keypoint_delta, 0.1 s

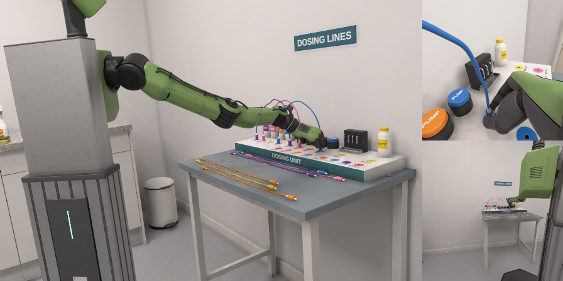R 421 348 1440, 47 78 41, 68 -2 -73, 5, tips 16 33 124, 16 60 126, 7 45 62, -10 43 55. Base. Camera 1220, -2 19 98, 100 9 0

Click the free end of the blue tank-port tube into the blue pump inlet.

R495492501502501501506501492t500496500i500505499m500499503r500499503 B500500500
